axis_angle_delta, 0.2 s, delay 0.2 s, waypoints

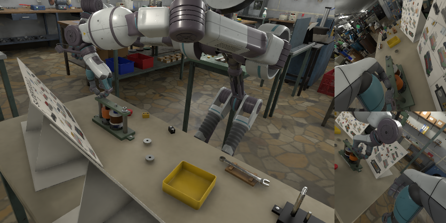R 575 -530 204, 0 0 -100, 94 35 0, 51, tips 21 22 153, 30 93 155, 6 94 154. L 685 -229 114, 0 0 -100, 20 -98 0, 0, tips 24 -44 133, 27 -71 135, 9 -55 83. Base. Camera 1152 531 514, -67 -57 -47, -67 74 7

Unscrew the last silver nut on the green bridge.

right position: -0.1 0.0 0.0; rotation: 0.73 -0.04 -0.69 0.4; gripper: 5.1; thumb: 0.0 0.0 0.0; index: 0.0 0.0 0.0; middle: 0.0 0.0 0.0
left position: 0.0 0.0 -0.1; rotation: -0.01 0.00 1.00 6.5; thumb: 0.0 -0.3 0.0; index: 0.0 0.4 -0.1; middle: 0.0 0.0 0.0
base: 0.0 0.0 0.0
